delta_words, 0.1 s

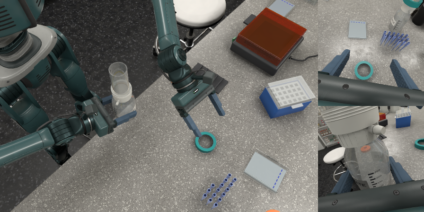R -90 746 432, 80 24 56, 57 1 -82, 68. L 156 697 350, 53 63 -57, -74 1 -68, 88. Base. Camera 1743, 2 87 50, 100 -2 0

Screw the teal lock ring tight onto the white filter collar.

R up 1 tipaway 0 close 10 L right 4 down 49 near 1 tipaway 1 ccw 5
